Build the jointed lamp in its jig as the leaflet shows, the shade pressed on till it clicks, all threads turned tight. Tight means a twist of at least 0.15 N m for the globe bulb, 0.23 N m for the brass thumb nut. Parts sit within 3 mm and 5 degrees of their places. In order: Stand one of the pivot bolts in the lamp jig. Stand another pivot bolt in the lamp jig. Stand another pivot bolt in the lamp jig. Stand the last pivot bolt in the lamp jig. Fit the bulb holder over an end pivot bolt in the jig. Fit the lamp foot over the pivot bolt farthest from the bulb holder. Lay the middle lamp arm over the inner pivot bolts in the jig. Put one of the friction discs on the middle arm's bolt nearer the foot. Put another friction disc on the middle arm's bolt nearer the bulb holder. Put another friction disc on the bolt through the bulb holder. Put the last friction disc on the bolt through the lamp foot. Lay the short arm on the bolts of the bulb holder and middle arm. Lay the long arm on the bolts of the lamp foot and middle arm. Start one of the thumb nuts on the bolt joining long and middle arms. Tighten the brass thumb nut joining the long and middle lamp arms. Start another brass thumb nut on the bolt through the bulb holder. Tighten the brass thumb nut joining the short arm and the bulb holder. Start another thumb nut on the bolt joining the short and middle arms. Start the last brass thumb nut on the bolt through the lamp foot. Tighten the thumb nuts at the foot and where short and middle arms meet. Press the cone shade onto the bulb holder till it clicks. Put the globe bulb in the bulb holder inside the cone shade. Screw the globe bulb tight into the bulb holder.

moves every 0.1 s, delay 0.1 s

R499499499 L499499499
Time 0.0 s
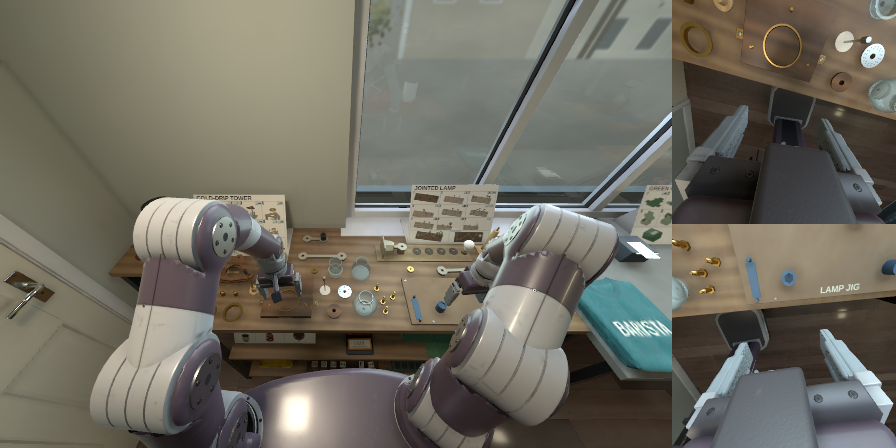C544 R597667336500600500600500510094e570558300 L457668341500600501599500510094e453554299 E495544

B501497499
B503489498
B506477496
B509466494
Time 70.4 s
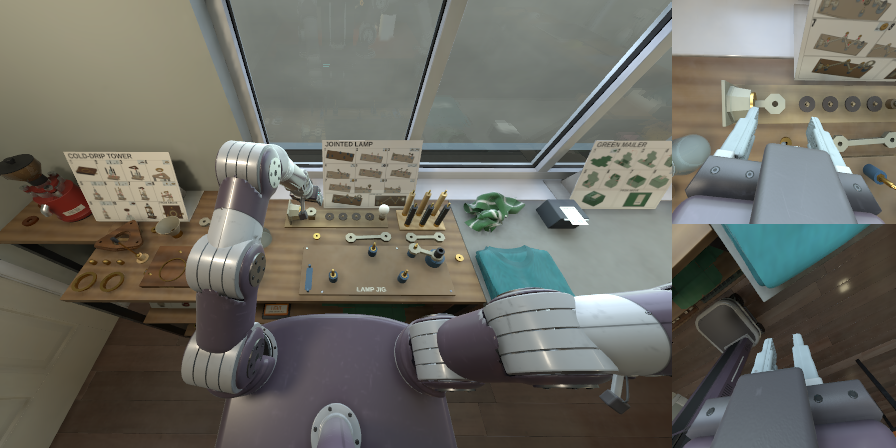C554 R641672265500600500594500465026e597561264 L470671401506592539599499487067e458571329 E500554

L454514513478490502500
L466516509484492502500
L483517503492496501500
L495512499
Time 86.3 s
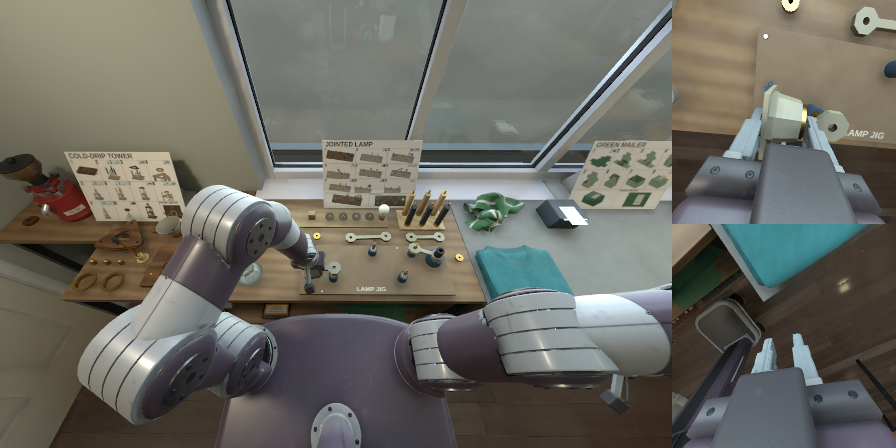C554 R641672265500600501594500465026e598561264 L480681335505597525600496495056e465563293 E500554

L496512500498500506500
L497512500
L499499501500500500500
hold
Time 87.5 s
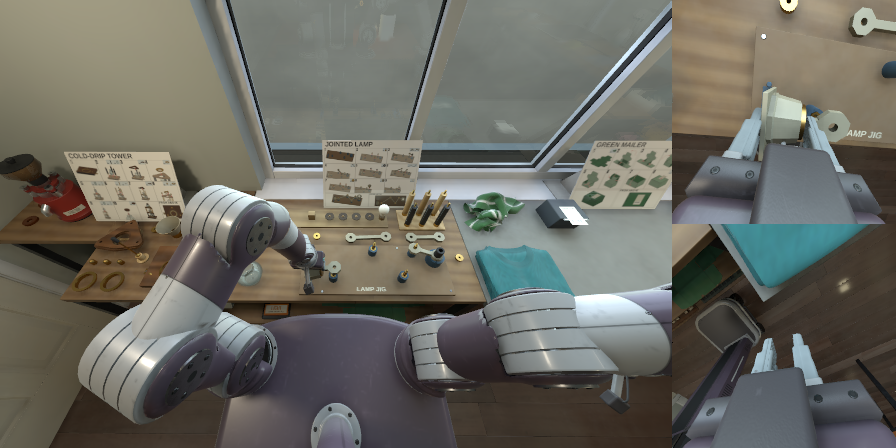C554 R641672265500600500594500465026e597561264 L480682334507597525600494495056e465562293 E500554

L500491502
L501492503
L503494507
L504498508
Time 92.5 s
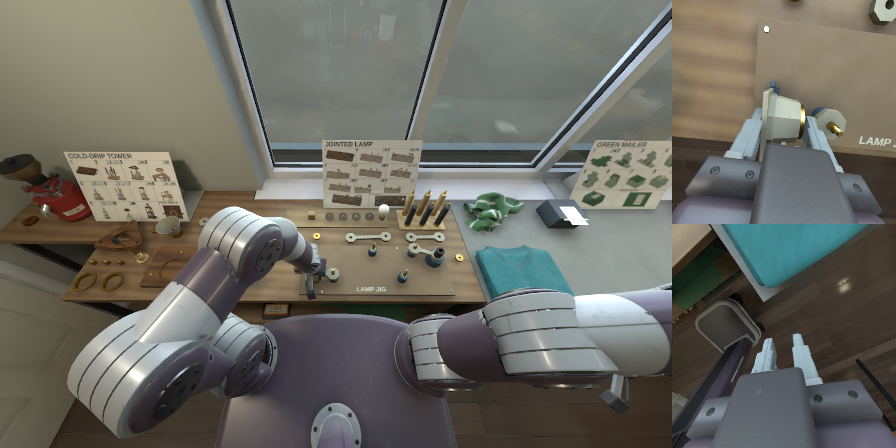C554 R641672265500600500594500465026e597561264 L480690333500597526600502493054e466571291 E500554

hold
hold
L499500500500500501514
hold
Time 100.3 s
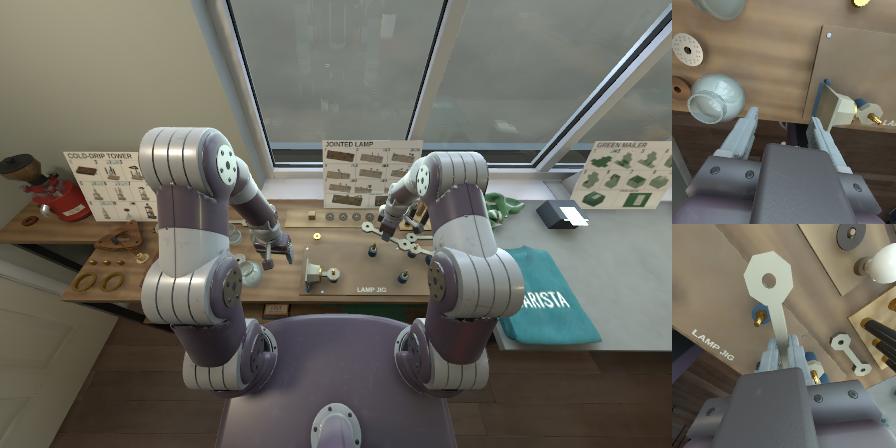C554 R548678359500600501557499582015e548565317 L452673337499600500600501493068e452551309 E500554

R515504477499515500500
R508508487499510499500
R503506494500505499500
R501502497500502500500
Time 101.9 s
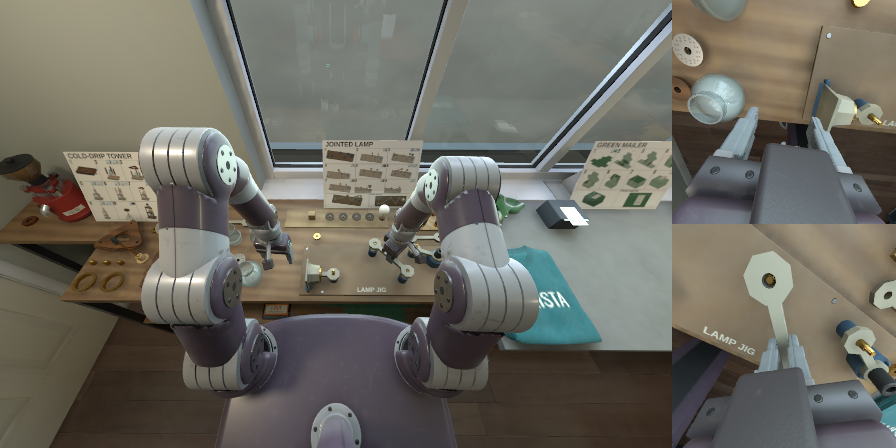C554 R548686344500600500573500569015e548566315 L452673337499600500600501493068e452551309 E500554

hold
hold
R500501499
R500503499
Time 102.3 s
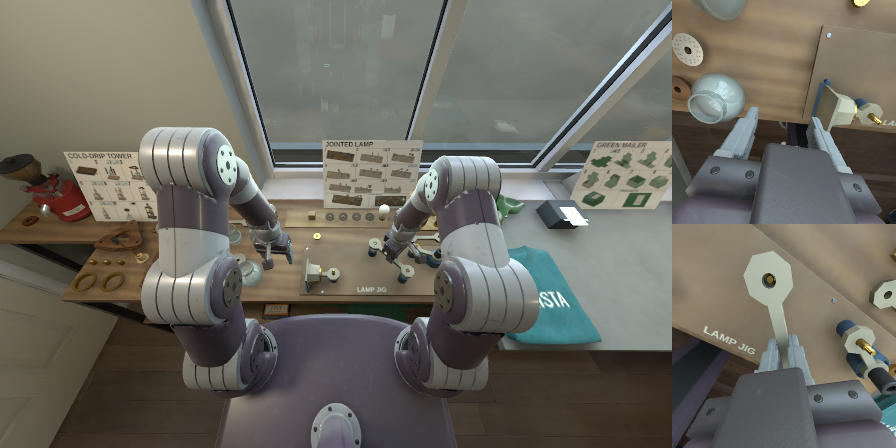C554 R549686345500600500573500569015e548566315 L452673337499600500600501493068e452551309 E500554

R499504499
R499504499
R500505499
R500505499
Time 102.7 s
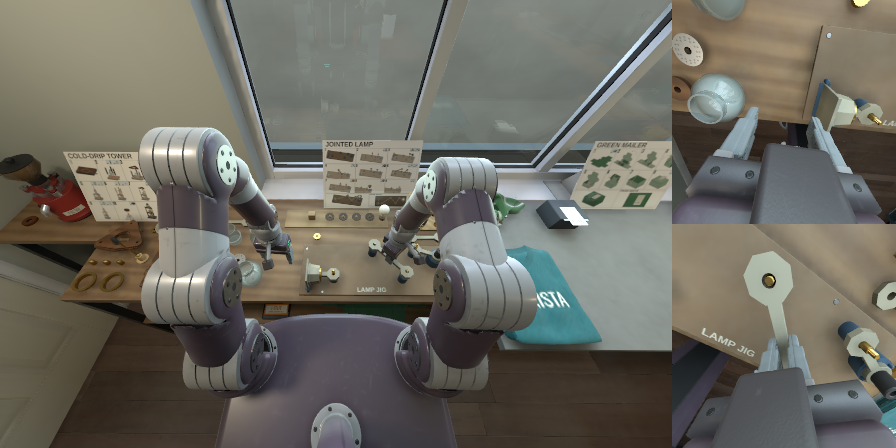C554 R548689345500600500572500569015e548568317 L452673337499600500600501493068e452551309 E500554

R500504499
R500504499
R500504499
R500504499
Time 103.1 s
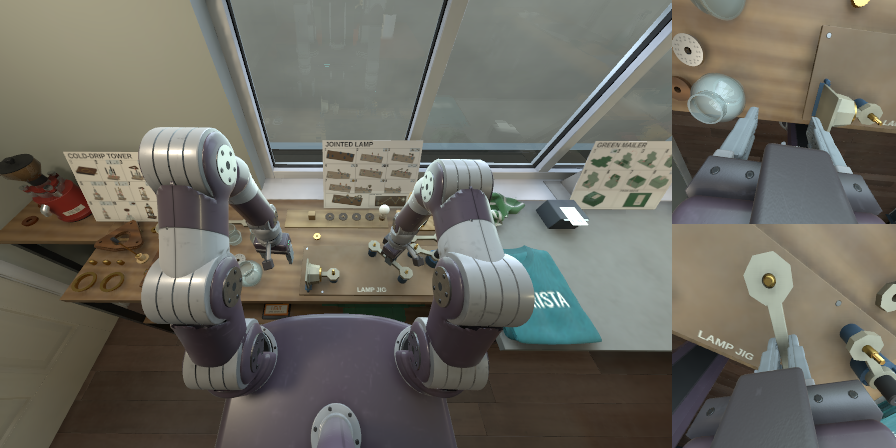C554 R548691345500600500573500569015e548570318 L452673337499600500600501493068e452551309 E500554

R500504499
R500504499
R500504499
R500504499
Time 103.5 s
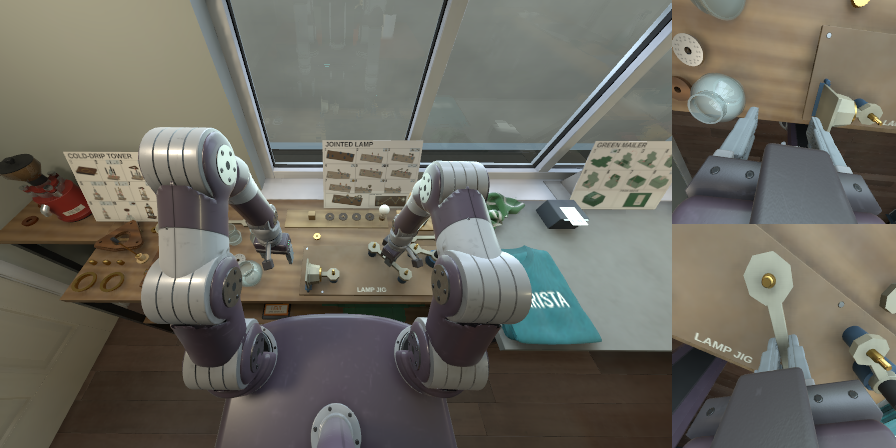C554 R548693345500600500573500569015e548572319 L452673337499600500600501493068e452551309 E500554

hold
hold
R500500499500500500514
hold
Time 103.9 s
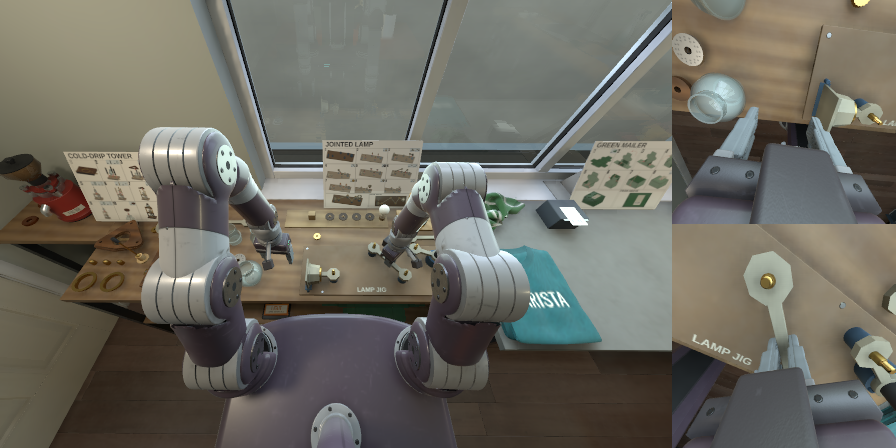C554 R549694345500600500573500569020e548572320 L452673337499600500600501493068e452551309 E500554

hold
hold
R499498499
R499491499
R499482500
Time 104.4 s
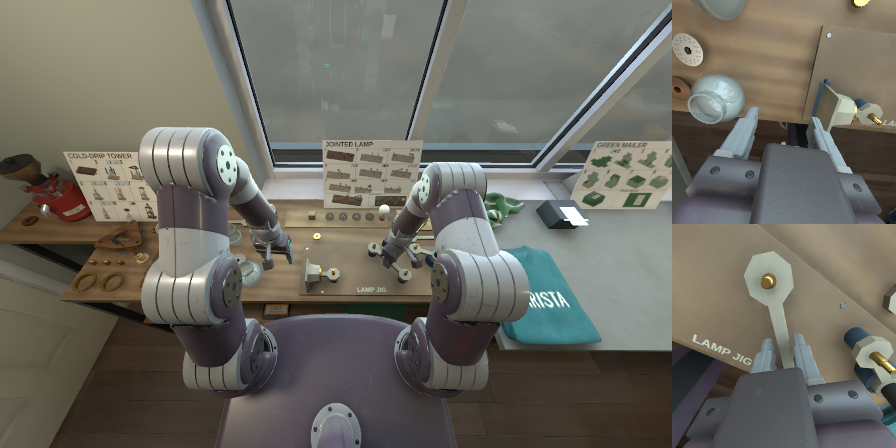C554 R548693345500600500573500569029e548571319 L452673337499600500600501493068e452551309 E500554

R494473508500504501500
R487470518501509501500
R478475530502512501500
R472484539502514501500
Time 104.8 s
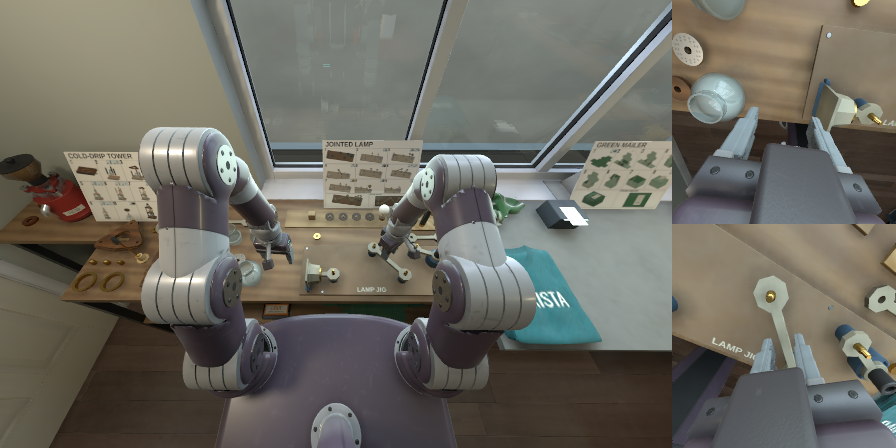C554 R543682352499600502580500561029e545565316 L452673337499600500600501493068e452551309 E500554

R469492543502514502500
R468497544502514502522
R468499544503515502500
R468500544503515501500
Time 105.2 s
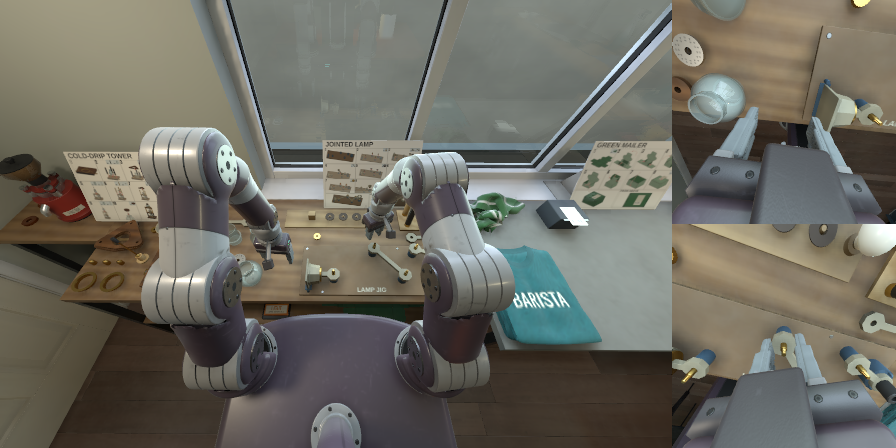C554 R529680371498600504591500542051e538571322 L452673337499600500600501493068e452551309 E500554

R468501544503514501500
R468504544504514501500
R468508544504514502500
R470511542504514501500
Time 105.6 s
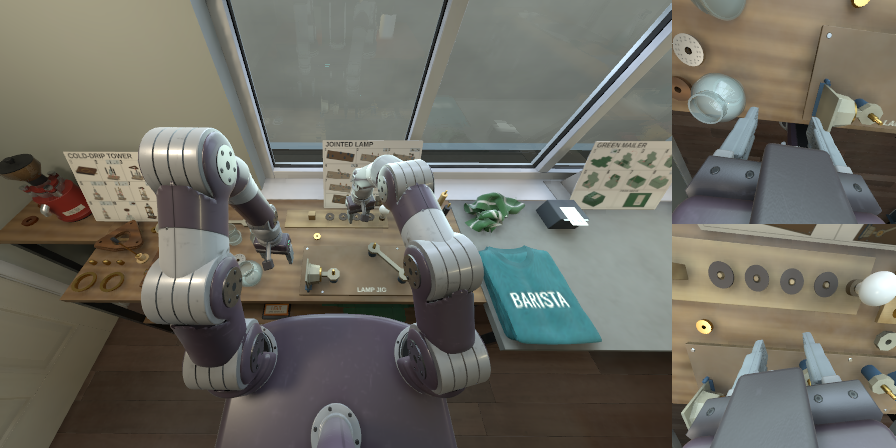C554 R515682390498600508597500522051e530583331 L452673337499600501600501493068e452551309 E500554

R473518538504514501500
R477524532504513501500
R486524521503510501500
R493519510503506501500
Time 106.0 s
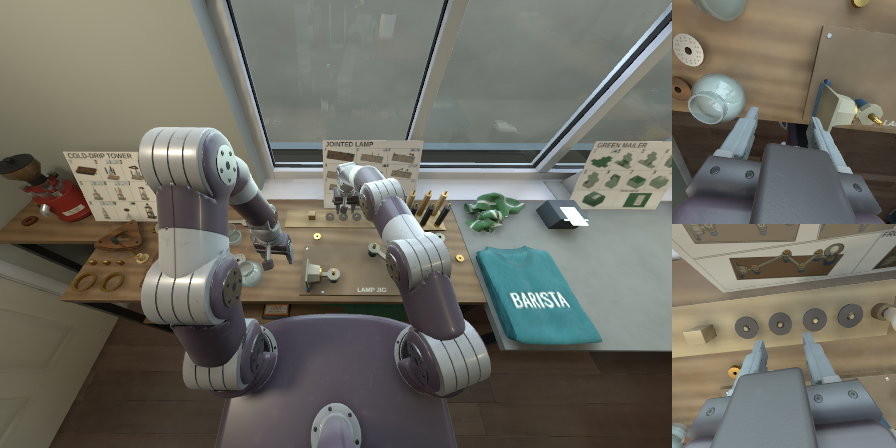C554 R506690403500599511600500504051e524603337 L452673336499600501600501493068e453551308 E500554

R498511503502503500500
hold
hold
hold
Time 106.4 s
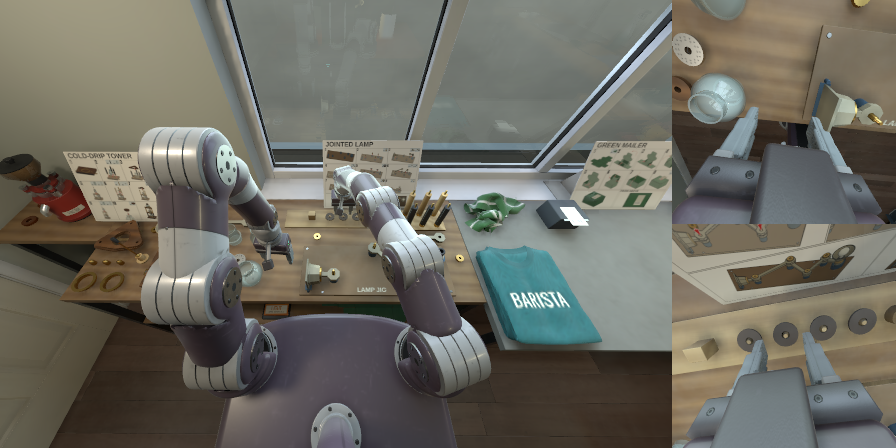C554 R505693404500599513600499501051e524606337 L452673337499600500600501493068e452551308 E500554

hold
hold
R501499498
hold
hold
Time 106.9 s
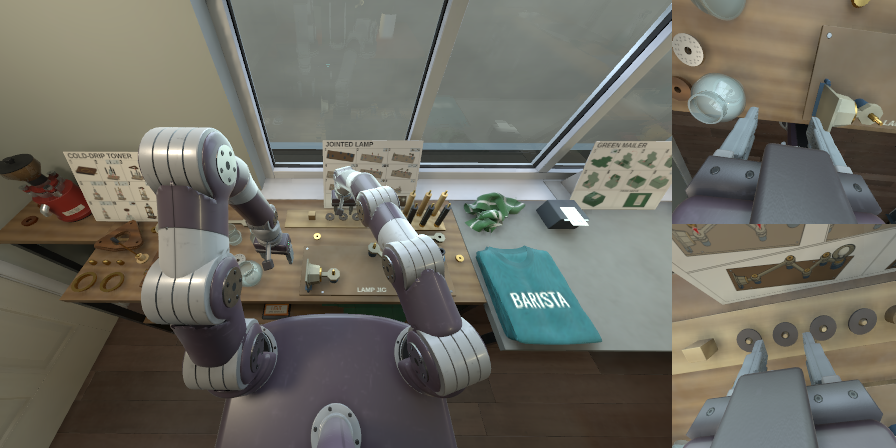C554 R505693404500599513600500501051e524606337 L452673337499600500600501493068e452551308 E500554

R501499499
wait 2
R501504499
R501510499501500501500
R501515500
R501517500
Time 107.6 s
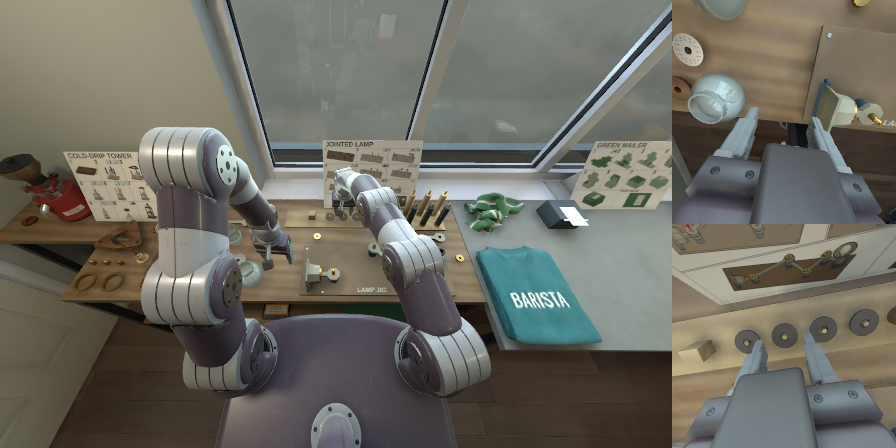C554 R505696404500599513600500501051e524609337 L452673337499600500600501493068e453551308 E500554

R500514499
R500509499
R500505499
hold
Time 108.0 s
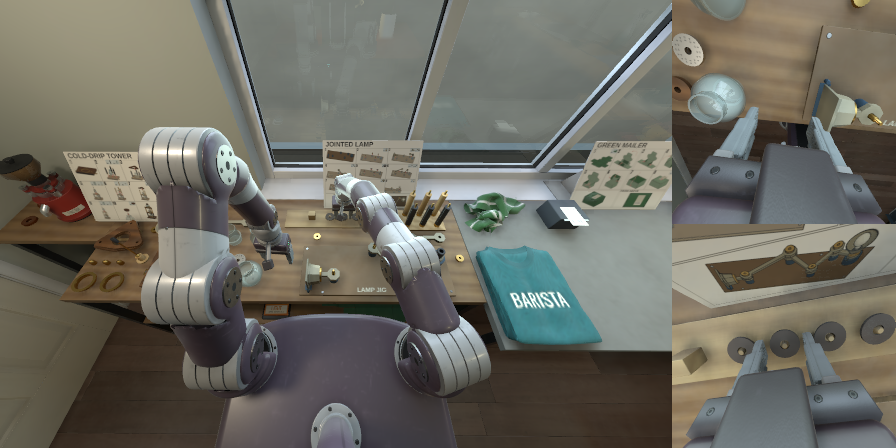C554 R505702404500599513600500501051e524613338 L452673337499600500600501493068e452551308 E500554

hold
R501499498500500500460
R501499498500500500460
R501499499500500500460
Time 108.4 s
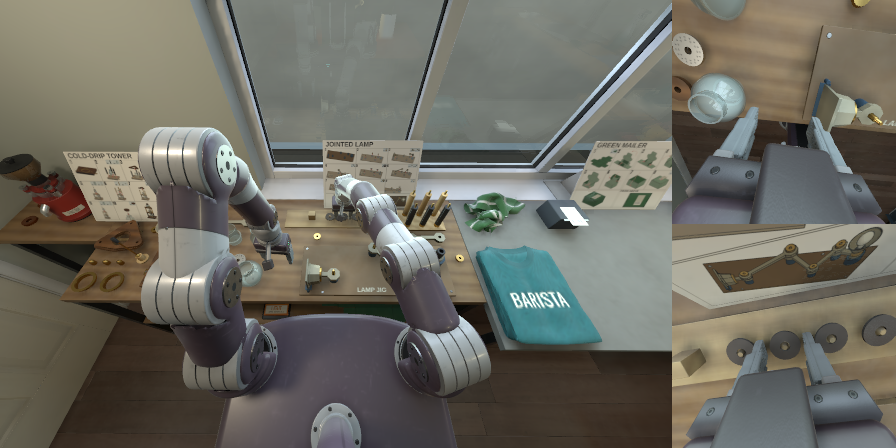C554 R505702404500599513600500501040e524613338 L452673337499600500600501493068e452551308 E500554

R500499499500500500490
R500499499500500500490
R500499499500500500490
hold
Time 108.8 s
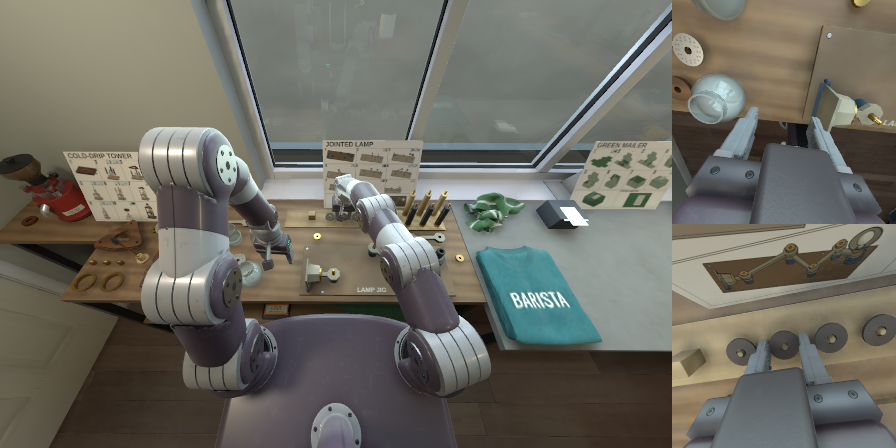C554 R505702404500599513600500501040e524614338 L452673337499600500600501493068e452551308 E500554

R501499498
hold
hold
hold
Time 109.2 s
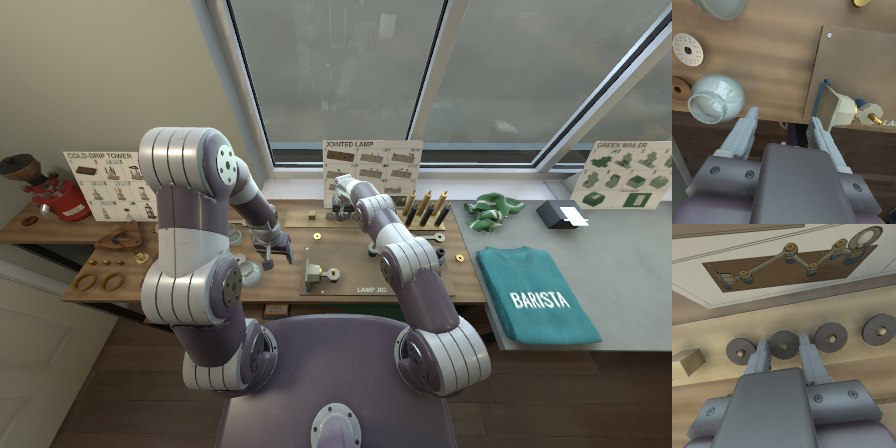C554 R505702404500599513600500501040e524613338 L452673337499600500600501493068e452551308 E500554

hold
R500490499
R501479498
R504467493
R509460486
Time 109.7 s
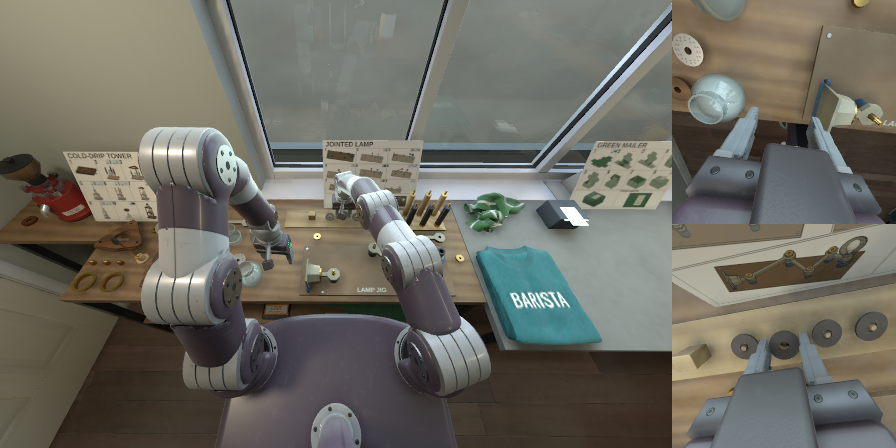C554 R506695403499599514600500501040e524605337 L452673336499600500600501493068e453551308 E500554

R516460475
R522467465 L501499498500500500500
R527476458
R529483455
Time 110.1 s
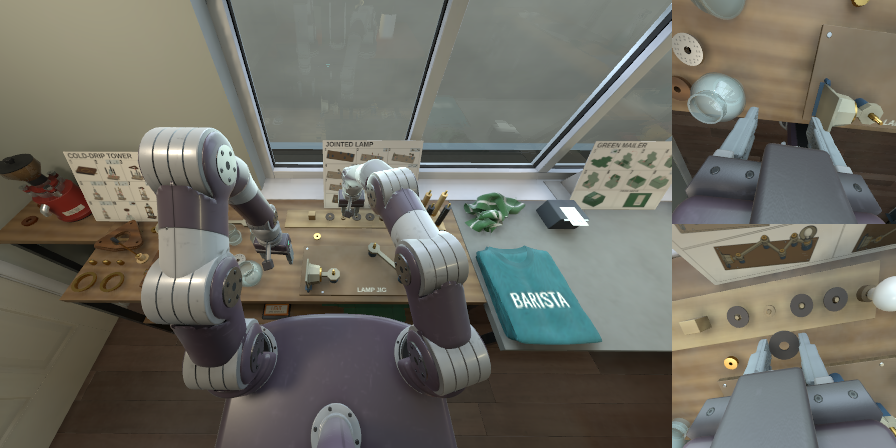C554 R515681390499599515600501501040e529582329 L452673336499600500600501493068e452551309 E500554

R529489453 L500499500
R529493453
R528497454
R526500458499500500500
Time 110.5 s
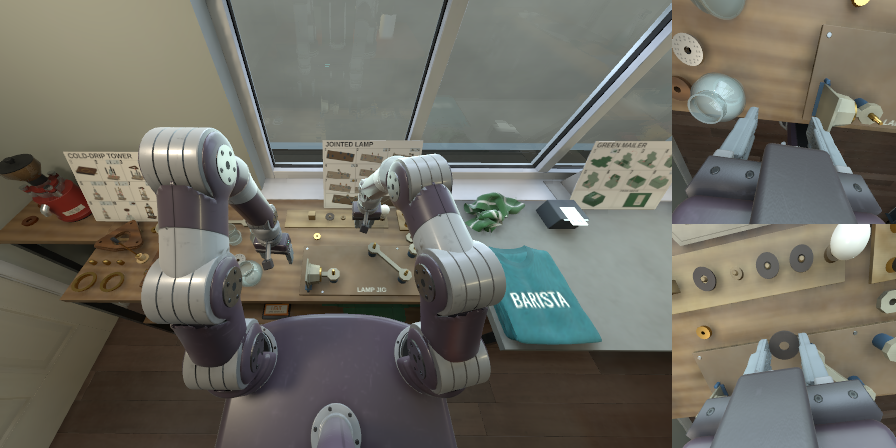C554 R527678371499599514600501501040e536568319 L452673337499600500600501493068e452551309 E500554

R519505469
R512509482
R505507492
hold
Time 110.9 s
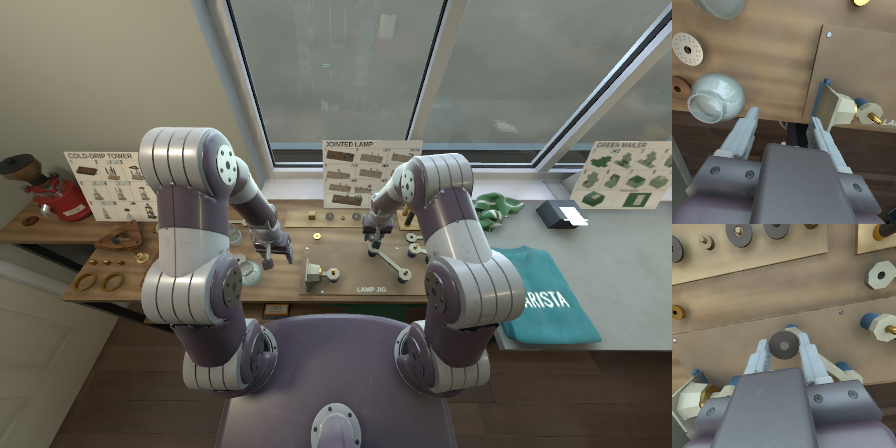C554 R532681363499599513600501501040e539567317 L452673337499600500600501493068e452551309 E500554

hold
hold
R503500494
R505503491500500499500
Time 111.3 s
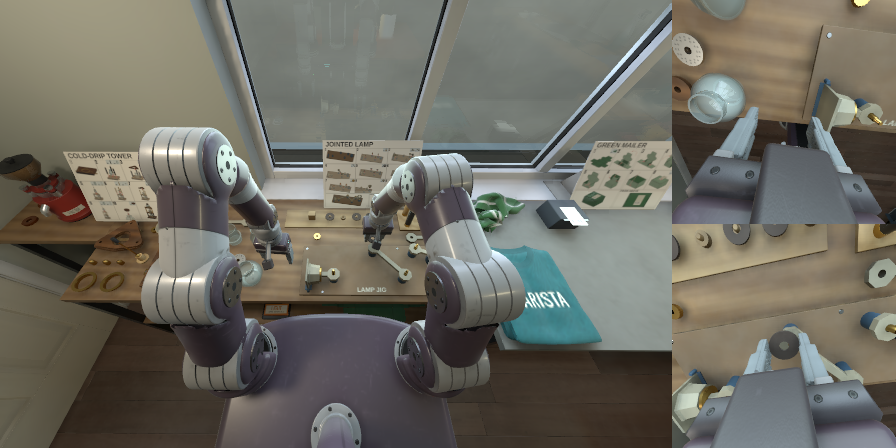C554 R533681362499599513600500501040e539567317 L452673337499600500600501493068e452551309 E500554

R505506490
R504508491
R503509494
R502509497
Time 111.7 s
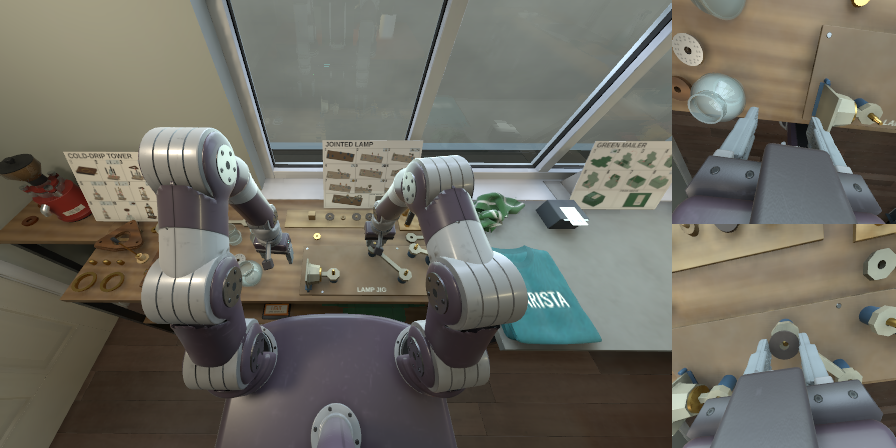C554 R535685359500599513600499501040e539568317 L452673337499600500600501493068e452551309 E500554

R500506499
hold
R500499499
hold
hold
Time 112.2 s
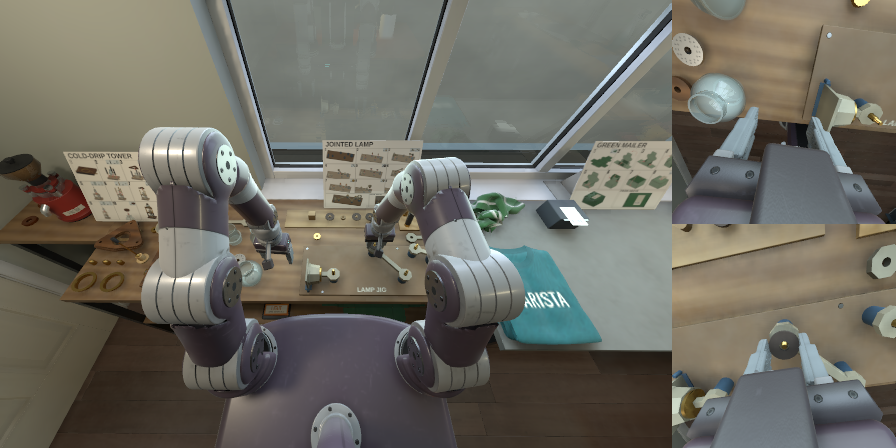C554 R535687359500599513600499501040e539569318 L452673337499600500600501493068e452551309 E500554

R500501499
R500504499
R500505499
R500505499
R500506498
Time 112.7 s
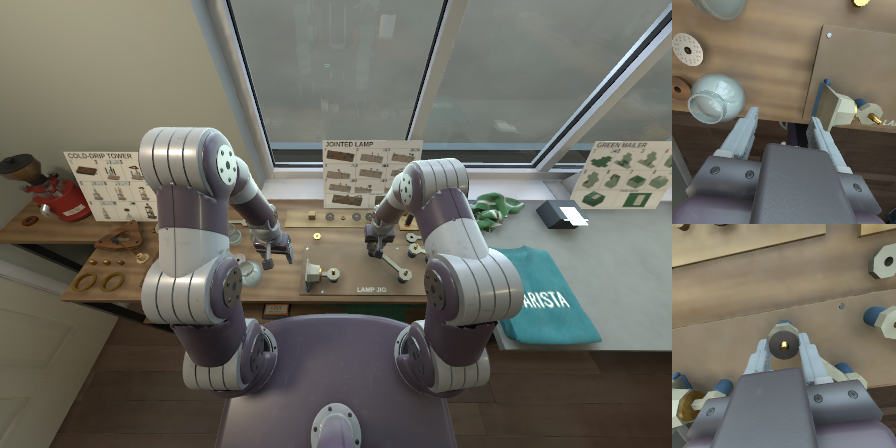C554 R535688359500599514600499501040e539571319 L452673337499600500600501493068e452551309 E500554

R500505499
R500505499
R500504499
R500502498
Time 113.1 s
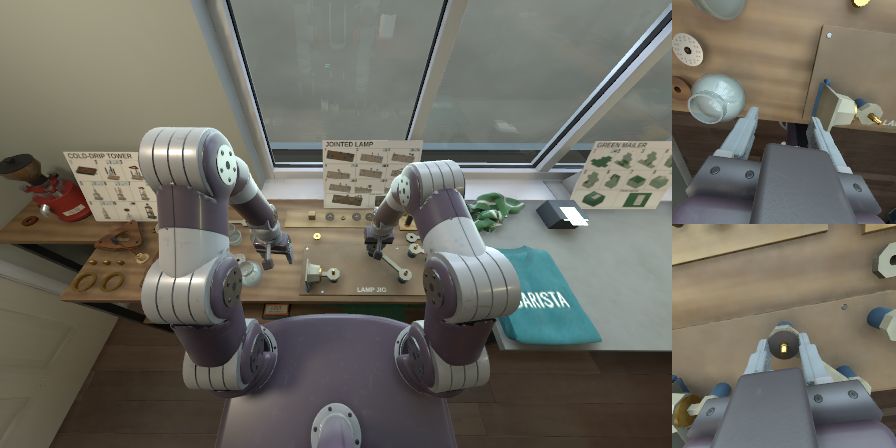C554 R535691359500599514600499501040e539572320 L452673337499600500600501493068e452551309 E500554

R500501498
R500499499500500500500
hold
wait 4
R500499498500500500510
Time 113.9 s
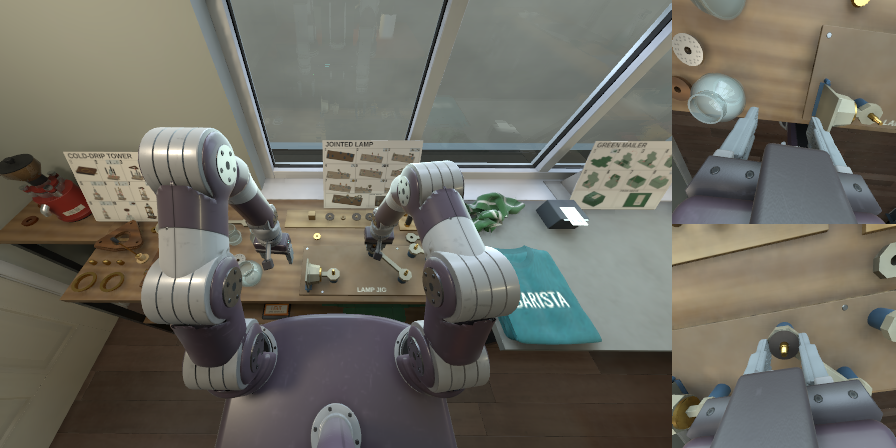C554 R535691359501599514600499501040e539572320 L452673337499600500600501493068e452551309 E500554

hold
hold
hold
hold
R500494500
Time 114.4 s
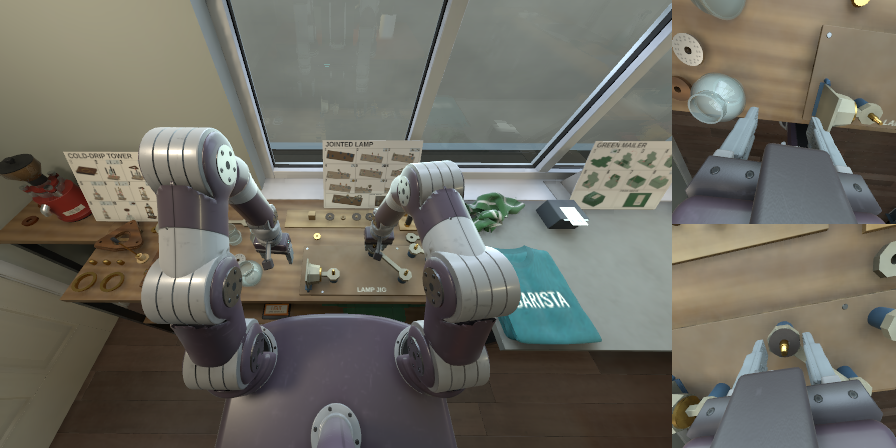C554 R535691359501599513600499501050e539572320 L452673337499600500600501493068e452551309 E500554

R499486501
R497478510
R493475522499500500500
R489480535
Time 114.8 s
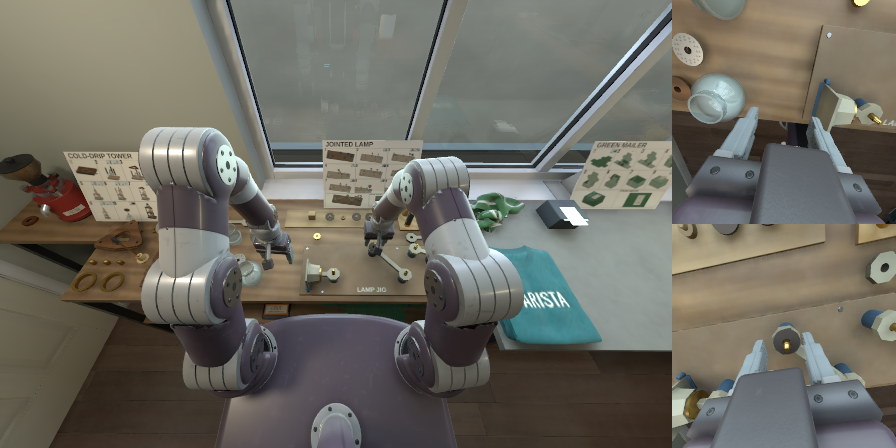C554 R533683364500599513600499501050e539568318 L452673337499600500600501493068e452551309 E500554

R487488544498500500500
R486495548
R485500548
R485505547500500500500
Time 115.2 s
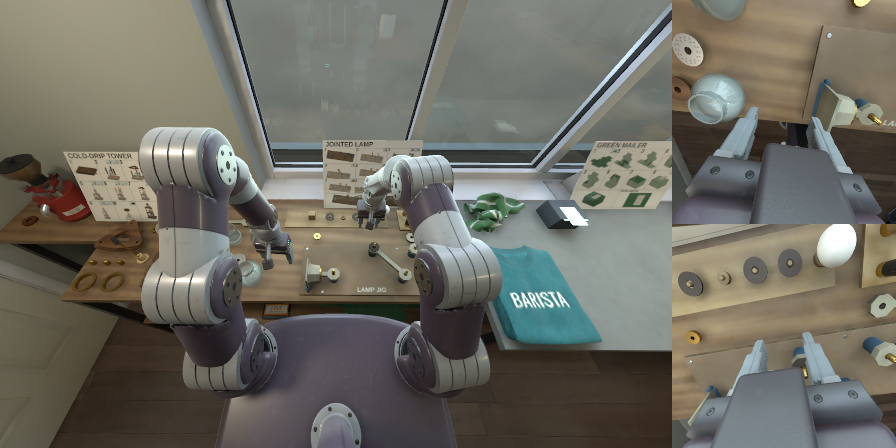C554 R527680383501599510600499501050e536576327 L452673337499600500600501493068e452551309 E500554

R486510546500500500500
R488517541500500500500
R490525534
R494526522
